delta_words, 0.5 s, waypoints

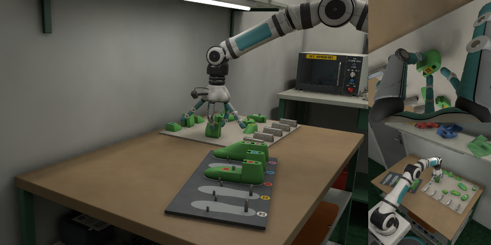R 124 329 1363, 0 100 0, 34 0 94, 51, tips 0 -31 147, 113 -37 129, 20 29 146, -20 27 147, -113 -37 129. Base. Camera 385, 1 23 97, 100 -3 0

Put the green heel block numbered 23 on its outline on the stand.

R down 1 tipaway 0 close 15t500505499i500500500m495494501r505493500l501501501 B500500500
